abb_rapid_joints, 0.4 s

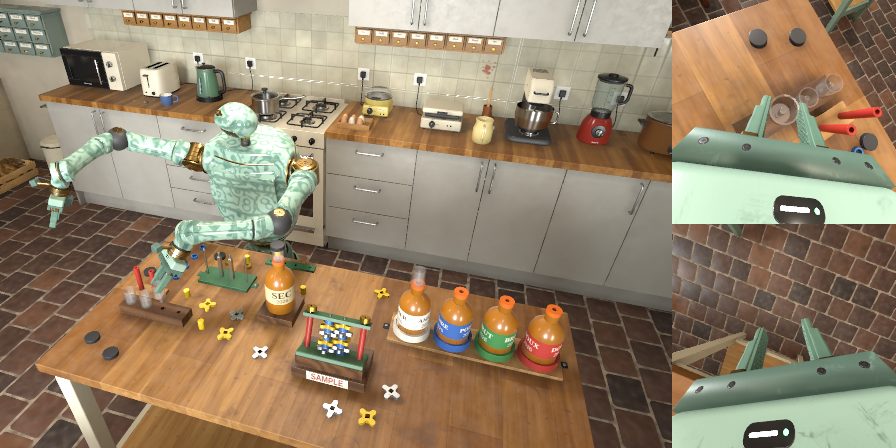R joints -25 109 33 83 111 -90 -89, 526 -608 177, 21 -33 -92, -84 -55 1, 48. L joints 96 7 -78 65 -132 69 0, 694 -62 136, 48 -42 -77, -65 -76 1, 36. Torso joints 226. Base. Camera 1613 782 1106, -81 -22 -54, -28 96 2
T_ROB_R: MoveAbsJ [-24.6,109.3,33.3,83.3,111.4,-89.9,-89.3], vmax, fine, tool0;
T_ROB_R: g_MoveTo 48.4;
T_ROB_L: MoveAbsJ [95.7,6.7,-78.1,64.8,-131.9,68.8,0.2], vmax, fine, tool0;
T_ROB_L: g_MoveTo 36.1;
Set_torso [225.7];
Set_base [0.0,0.0,0.0];

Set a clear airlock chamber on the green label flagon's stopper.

T_ROB_R: MoveAbsJ [-24.6,109.2,33.3,83.3,111.4,-89.9,-89.3], vmax, fine, tool0;
T_ROB_L: MoveAbsJ [99.6,15.7,-78.1,75.3,-133.7,74.7,6.3], vmax, fine, tool0;
T_ROB_L: g_MoveTo 26.3;
